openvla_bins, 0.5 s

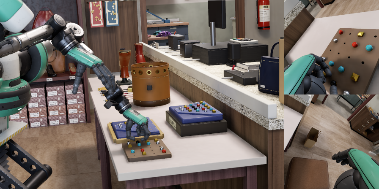R -148 -14 1433, 6 98 20, 99 -2 -16, 96, tips 15 -12 123, 21 106 124, 4 106 125, -13 107 122, -28 104 102. L -16 192 1927, 4 98 19, -93 -3 36, 12, tips 18 -28 107, 18 -66 108, 6 -43 74, -10 -40 66, -21 -39 60. Camera 590, -6 -98 -20

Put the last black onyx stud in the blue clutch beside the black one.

128 128 128 128 128 128 255 128 128 128 128 128 128 128 128 128 128 128 128 128 128 128 128 135 130 128 128 128 32 128 128 128 128 128 128 128 128 128 128 128 128 128 128 128
